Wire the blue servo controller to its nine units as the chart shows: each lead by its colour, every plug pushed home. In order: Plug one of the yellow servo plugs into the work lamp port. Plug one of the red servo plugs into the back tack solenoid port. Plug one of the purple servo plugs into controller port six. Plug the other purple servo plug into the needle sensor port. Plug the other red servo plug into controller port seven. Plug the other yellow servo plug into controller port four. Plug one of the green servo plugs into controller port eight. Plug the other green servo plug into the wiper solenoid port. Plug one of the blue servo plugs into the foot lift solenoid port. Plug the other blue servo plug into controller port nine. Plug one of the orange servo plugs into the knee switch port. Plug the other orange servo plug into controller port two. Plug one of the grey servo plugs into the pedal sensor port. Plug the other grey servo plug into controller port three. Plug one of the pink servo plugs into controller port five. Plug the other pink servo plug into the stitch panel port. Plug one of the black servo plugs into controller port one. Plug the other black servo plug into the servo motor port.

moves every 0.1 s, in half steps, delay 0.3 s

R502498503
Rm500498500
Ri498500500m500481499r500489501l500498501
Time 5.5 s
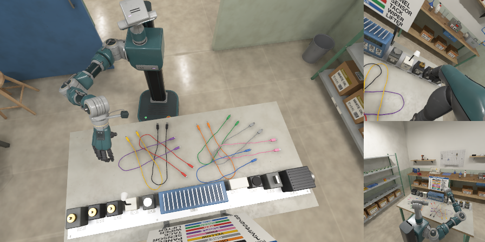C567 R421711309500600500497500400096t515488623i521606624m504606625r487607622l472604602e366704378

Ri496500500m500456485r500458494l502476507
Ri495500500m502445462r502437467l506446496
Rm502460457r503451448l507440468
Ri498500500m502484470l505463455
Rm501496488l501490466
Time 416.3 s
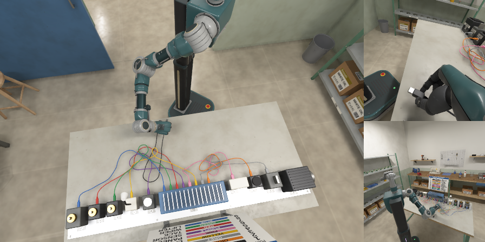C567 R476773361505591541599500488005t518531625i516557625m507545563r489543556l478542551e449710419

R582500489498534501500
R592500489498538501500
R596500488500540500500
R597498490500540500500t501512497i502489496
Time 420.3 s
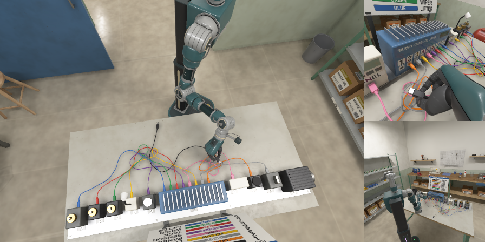C567 R546762306523591467417501444005t516531625i516557625m507545563r489543556l478542551e505740400

R489510468500530500500
R493514473500520500500e536492478
R500518480
R503514490
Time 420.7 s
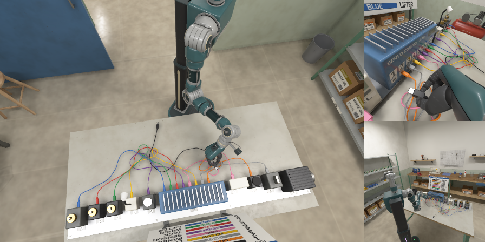C567 R543763299514591462405501468005t516531625i516557625m507545563r489543556l478542551e516740394

R499504498498500501500
R498498501
hold
hold
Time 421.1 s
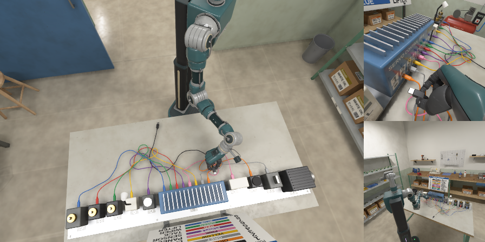C567 R542767294510592461403501477005t516531625i516557625m507545563r489543556l478542551e521738390

hold
R498498504
R496496505
hold
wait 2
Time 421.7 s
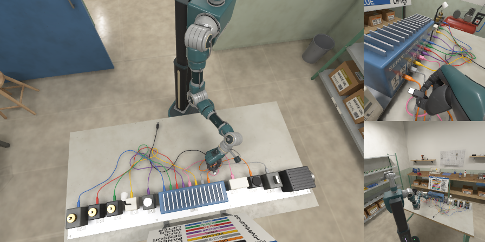C567 R542767294510591460403500477005t516531625i516557625m507545563r489543556l478542551e521738390

R501504492500504500500
R502508483500508500500
R505512476500510500500
R505514474500510500500
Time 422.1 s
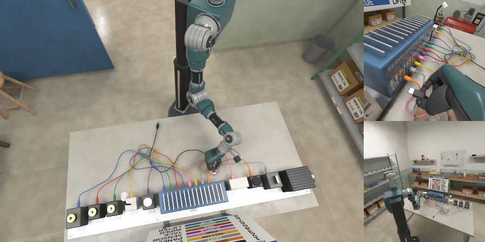C567 R542767294510591460403500477005t516531625i516557625m507545563r489543556l478542551e521738391

R506512471500508500500
R504508472500506500500
R503502480
R502498489
